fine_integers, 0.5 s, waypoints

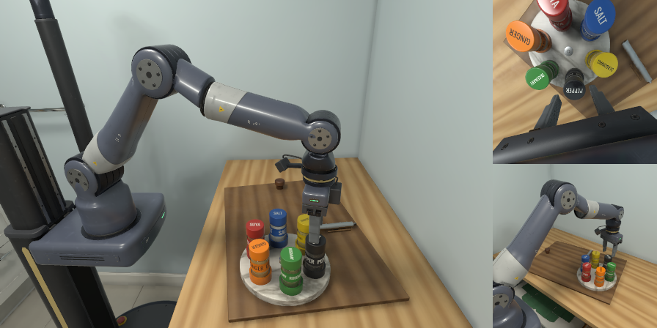R 633 -122 157, 1 -1 -100, 26 97 0, 54. Base. Camera 550 -625 556, -11 90 -43, 99 9 -6
63326,-12177,15706,4049,31091,-91,5437,0,0,0

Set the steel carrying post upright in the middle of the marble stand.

63326,-12177,15706,4057,31000,-13,5437,2,7073,20
